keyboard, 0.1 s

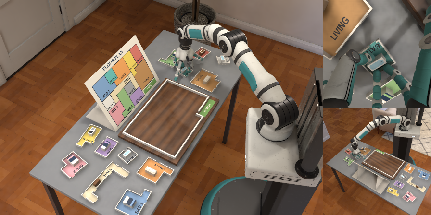R 128 1473 1618, 0 100 0, -74 1 68, 29, tips 0 -23 147, 113 -36 129, 13 18 146, -13 18 146, -113 -37 129. Base. Camera 1505, 0 75 67, 100 0 0

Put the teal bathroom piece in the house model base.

> f1
